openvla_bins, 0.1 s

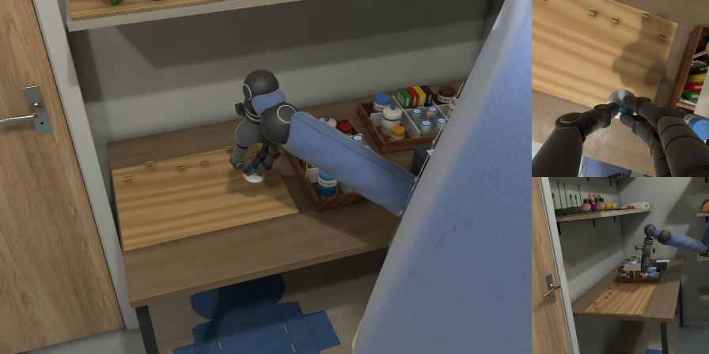R -30 -25 1422, -8 64 76, 85 -36 39, 1, tips 0 -13 177, 15 13 178, -15 10 178. Base. Camera 1021, -2 -78 -63

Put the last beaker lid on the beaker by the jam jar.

133 118 124 130 128 129 0 128 128 128 128 128 128 128 128 128 128 128 128
